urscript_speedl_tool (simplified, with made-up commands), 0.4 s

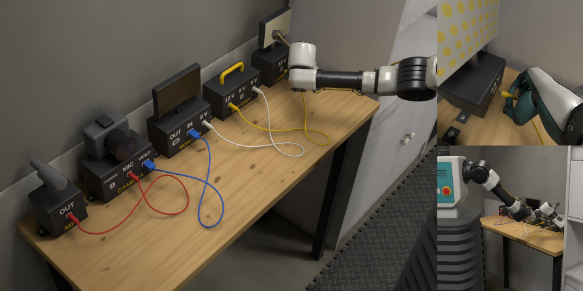R 238 978 1346, -30 91 28, 66 -1 75, 1, tips 18 35 106, 19 56 108, 7 45 63, -10 43 55, -22 42 51. Base. Camera 1018, 1 69 72, 100 -1 0

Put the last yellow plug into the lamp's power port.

speedl(in_tool([0.021, 0.000, 0.008, -0.01, 0.00, -0.02]), a=5)
rq_move(255)
set_thumb([0.000, -0.007, 0.004])
set_index([-0.001, 0.007, 0.005])
set_middle([0.000, 0.000, 0.000])
set_ring([0.000, 0.000, 0.000])
set_little([0.000, 0.000, 0.000])
set_base([0.000, 0.000, 0.000])
